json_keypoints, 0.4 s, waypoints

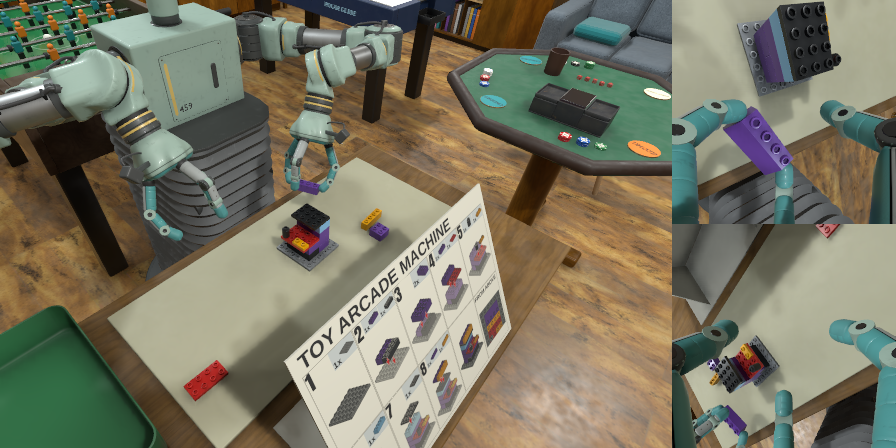R 475 -256 186, 57 12 -82, -80 -17 -58, 87, tips 0 -52 147, 45 25 146, -44 25 147. L 467 -9 112, 19 -48 -86, 29 -80 52, 72, tips 0 43 147, 38 -22 147, -39 -22 147. Base. Camera 957 -500 656, -45 56 -69, 75 66 5
{"right": {"points": [407.4, -270.1, 283.9, 517.9, -246.7, 216.9, 432.8, -265.0, 155.1], "thumb": [0.0, -51.5, 146.7], "index": [44.6, 25.5, 146.5], "middle": [-44.3, 25.4, 146.7]}, "left": {"points": [443.9, 49.0, 215.0, 480.4, -45.6, 136.0, 453.3, 28.4, 88.5], "thumb": [0.0, 43.3, 146.8], "index": [38.3, -22.1, 146.9], "middle": [-38.7, -22.0, 146.8]}, "base": [0.0, 0.0, 0.000]}

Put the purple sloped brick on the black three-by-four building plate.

{"right": {"points": [408.5, -270.5, 283.1, 519.0, -247.5, 216.0, 433.6, -265.8, 154.2], "thumb": [0.0, -51.8, 146.7], "index": [44.8, 25.5, 146.4], "middle": [-44.1, 26.2, 146.7]}, "left": {"points": [525.9, -4.2, 262.5, 534.0, -104.3, 183.2, 529.5, -29.0, 137.1], "index": [36.1, -21.9, 146.7], "middle": [-36.2, -21.7, 146.7]}, "base": [-0.1, -0.2, 0.000]}
